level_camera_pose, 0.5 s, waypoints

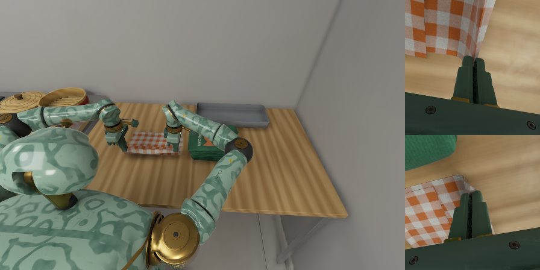R -115 635 594, -5 100 1, -6 1 -100, 2. L -351 635 596, 5 100 0, -6 0 -100, 3. Base. Camera 700, 1 68 74, 100 -1 0
R471659399495600501494501400002 L412659399505600500494500400003 B500500500

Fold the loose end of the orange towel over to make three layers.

R471653414495600499494499400005 L412654415505600497494498400004
